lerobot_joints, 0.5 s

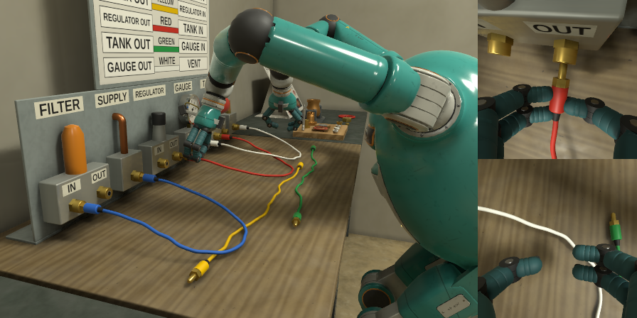R joints 151 65 -117 121 -79 91 71, 448 -243 81, 5 -48 -87, -100 -9 -1, 30, tips 0 -24 130, 12 23 131, -12 23 131. L joints 137 55 -105 96 -89 79 -18, 593 156 53, 24 24 -94, 9 -97 -23, 8, tips 0 14 129, 12 -12 131, -12 -10 131. Torso joints 339. Base. Camera 166 1045 325, 31 -91 -26, -95 -33 1
{"right_j1.pos": 151.0, "right_j2.pos": 64.7, "right_j3.pos": -116.6, "right_j4.pos": 120.7, "right_j5.pos": -79.2, "right_j6.pos": 90.6, "right_j7.pos": 70.9, "right_grip.pos": 24, "right_thumb_x.pos": 0.0, "right_thumb_y.pos": -24.4, "right_thumb_z.pos": 129.7, "right_index_x.pos": 11.5, "right_index_y.pos": 23.2, "right_index_z.pos": 130.6, "right_middle_x.pos": -11.5, "right_middle_y.pos": 22.8, "right_middle_z.pos": 130.5, "left_j1.pos": 137.2, "left_j2.pos": 54.8, "left_j3.pos": -104.7, "left_j4.pos": 95.7, "left_j5.pos": -89.0, "left_j6.pos": 79.0, "left_j7.pos": -18.3, "left_grip.pos": 6, "left_thumb_x.pos": 0.0, "left_thumb_y.pos": 14.2, "left_thumb_z.pos": 129.2, "left_index_x.pos": 11.5, "left_index_y.pos": -11.8, "left_index_z.pos": 131.1, "left_middle_x.pos": -11.5, "left_middle_y.pos": -10.3, "left_middle_z.pos": 130.6, "t1.pos": 339.3, "forward.pos": 0.0, "left.pos": 0.0, "turn_left.pos": 0.0}

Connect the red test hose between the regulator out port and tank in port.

{"right_j1.pos": 151.0, "right_j2.pos": 64.6, "right_j3.pos": -116.6, "right_j4.pos": 120.6, "right_j5.pos": -79.2, "right_j6.pos": 90.6, "right_j7.pos": 70.8, "right_grip.pos": 24, "right_thumb_x.pos": 0.0, "right_thumb_y.pos": -24.3, "right_thumb_z.pos": 129.8, "right_index_x.pos": 11.5, "right_index_y.pos": 23.5, "right_index_z.pos": 130.7, "right_middle_x.pos": -11.5, "right_middle_y.pos": 22.5, "right_middle_z.pos": 130.7, "left_j1.pos": 136.9, "left_j2.pos": 54.3, "left_j3.pos": -104.6, "left_j4.pos": 94.2, "left_j5.pos": -89.0, "left_j6.pos": 78.9, "left_j7.pos": -19.4, "left_grip.pos": 0, "left_thumb_x.pos": 0.0, "left_thumb_y.pos": -7.8, "left_thumb_z.pos": 113.2, "left_index_x.pos": 11.5, "left_index_y.pos": 8.3, "left_index_z.pos": 118.1, "left_middle_x.pos": -11.5, "left_middle_y.pos": 8.7, "left_middle_z.pos": 118.6, "t1.pos": 339.4, "forward.pos": 0.0, "left.pos": 0.0, "turn_left.pos": 0.0}
